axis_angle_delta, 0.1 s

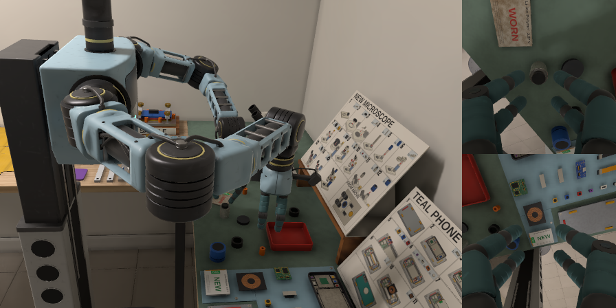R 433 -238 1022, -1 0 -100, -25 -97 0, 38, tips 19 -27 131, 19 27 131, -19 27 131, -19 -27 131. L 379 68 882, 0 0 -100, 87 -49 0, 32, tips 19 24 131, 19 -24 131, -19 -24 131, -19 24 131. Base. Camera 222 -912 1530, 14 88 -46, 99 -13 7

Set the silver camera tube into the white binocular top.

right position: 0.0 0.0 0.0; rotation: -1.00 0.05 -0.01 0.1; gripper: 3.8; middle: 0.0 0.0 0.0
left position: 0.0 0.1 -2.8; gripper: 3.2; thumb: 0.0 0.0 -0.1; index: 0.0 0.0 0.0; middle: 0.0 0.0 0.0; ring: 0.0 0.0 0.0
base: 0.0 0.0 0.0
